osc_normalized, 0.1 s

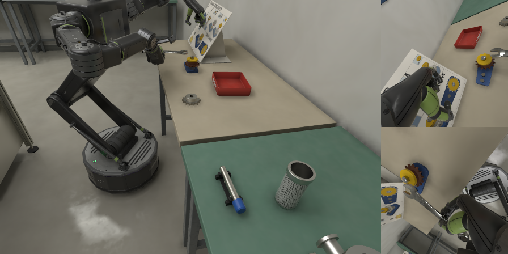R 311 68 948, -30 95 -8, 16 -3 -99, 1, tips 15 38 124, 23 55 126, 6 54 125, -10 43 56, -22 42 51. L 404 316 1026, 0 0 -100, -98 18 0, 32, tips 15 -14 108, 15 -80 109, 6 -44 74, -10 -41 65, -21 -39 59. Base. Camera 793 -919 1325, -23 75 -61, 94 33 4

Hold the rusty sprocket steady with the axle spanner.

[0.010, 0.013, -0.040, -0.016, -0.001, 0.000, 1.00, 0.000, 0.000, 0.000, 0.000, 0.000, 0.000, 0.000, 0.000, 0.000, 0.000, 0.000, 0.000, 0.000, 0.000, 0.000, 0.000, 0.000, 0.000, 0.000, 0.000, 0.000, 0.33, 0.000, 0.000, 0.000, 0.000, 0.000, 0.000, 0.000, 0.000, 0.000, 0.000, 0.000, 0.000, 0.000, 0.000, 0.000, 0.000, 0.000, 0.000]
